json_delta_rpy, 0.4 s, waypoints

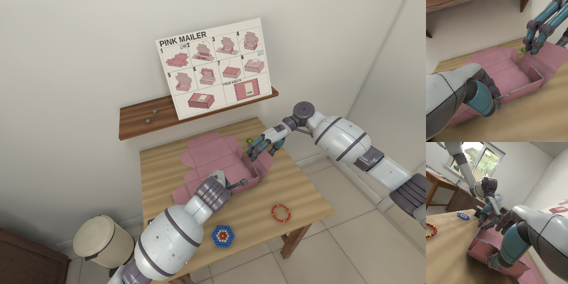R 751 -183 896, -6 53 -84, -9 84 54, 72, tips 21 11 153, 30 103 155, 6 103 154. L 685 -4 834, -4 -31 -95, -100 -4 6, 0, tips 21 -46 152, 29 -63 152, 6 -64 153. Base. Camera 293 122 1551, 68 -16 -71, -33 -94 -11

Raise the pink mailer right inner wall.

{"right": {"position": {"x": 7.2, "y": 61.0, "z": 7.1}, "rotation": {"roll": 0.3, "pitch": 0.0, "yaw": -0.1}, "grip": 0.57, "thumb": {"thumb_x": -0.1, "thumb_y": 3.4, "thumb_z": 0.0}, "middle": {"middle_x": 0.0, "middle_y": 0.9, "middle_z": 0.2}}, "left": {"position": {"x": 0.0, "y": -0.7, "z": -10.2}, "rotation": {"roll": 0.3, "pitch": 0.5, "yaw": 0.0}, "thumb": {"thumb_x": 3.2, "thumb_y": -24.4, "thumb_z": -9.5}, "index": {"index_x": 0.2, "index_y": 12.9, "index_z": -6.1}, "middle": {"middle_x": 0.8, "middle_y": 7.1, "middle_z": -3.2}}}
